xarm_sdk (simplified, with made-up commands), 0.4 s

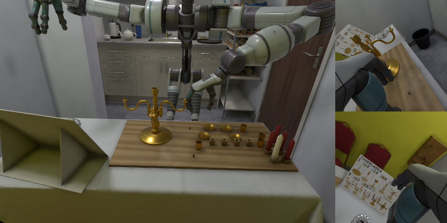R 604 -509 486, 0 0 -100, 100 0 0, 119, tips 21 -14 152, 30 130 154, 6 130 155. L 541 117 148, 1 0 -100, -21 98 0, 67, tips 21 -14 153, 33 -101 155, 9 -102 154. Base. Camera 1419 97 565, -88 -14 -46, -16 99 1
right.set_servo_cartesian([603.9, -509.1, 486.0, -179.9, 0.0, 90.0])
right.set_gripper_position(850)
right.move_thumb(21.3, -13.6, 151.9)
right.move_index(30.0, 129.6, 153.6)
right.move_middle(5.7, 130.3, 154.5)
left.set_servo_cartesian([540.7, 116.9, 147.9, -179.9, 0.5, -168.0])
left.set_gripper_position(480)
left.move_thumb(21.5, -14.0, 152.8)
left.move_index(33.2, -101.2, 154.6)
left.move_middle(9.3, -101.8, 154.3)
base.move(0.0, 0.0, 0.0)

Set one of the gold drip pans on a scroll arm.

right.set_servo_cartesian([604.3, -509.4, 486.1, -179.9, 0.0, 90.0])
right.move_index(30.0, 129.5, 153.6)
right.move_middle(5.7, 130.2, 154.5)
left.set_servo_cartesian([588.2, 144.8, 79.1, -180.1, 0.2, -167.3])
left.set_gripper_position(482)
left.move_thumb(21.5, -14.5, 152.7)
left.move_index(33.2, -101.0, 154.6)
left.move_middle(9.3, -101.5, 154.3)
base.move(0.1, 0.1, 0.0)
